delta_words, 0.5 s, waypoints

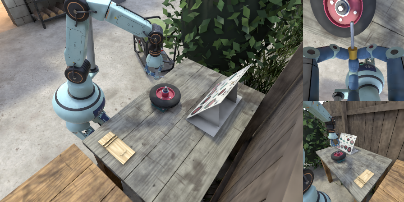R 29 690 821, 1 100 0, -73 0 -68, 7, tips 0 -14 131, 12 6 132, -5 3 128. Base. Camera 1769, 1 74 67, 100 -2 0

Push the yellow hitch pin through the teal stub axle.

R right 19 down 88 away 53 cw 19 close 7t500506496i493491494m502499498 B500500500
